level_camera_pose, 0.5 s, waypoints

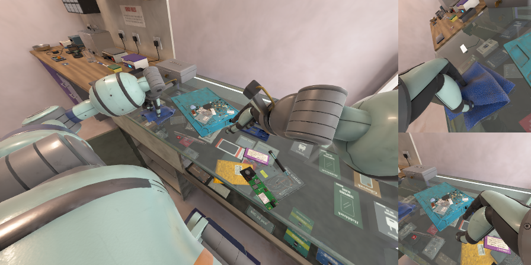R 97 269 289, -49 83 26, 48 1 88, 20, tips 15 22 125, 15 72 126, 6 43 74, -10 41 66. L -212 385 504, -1 100 0, 72 1 -70, 25, tips 15 -20 124, 15 -75 125, 6 -43 74, -10 -40 66. Camera 413, -1 72 69, 100 1 0
R524567322451583526548501588020t500500500i500500500m500500500r500500500 L447596376499600500572501430025t500500500i500500500m500500500r500500500

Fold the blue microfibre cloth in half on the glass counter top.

L457596368499600499571500430042t500511500i500486500
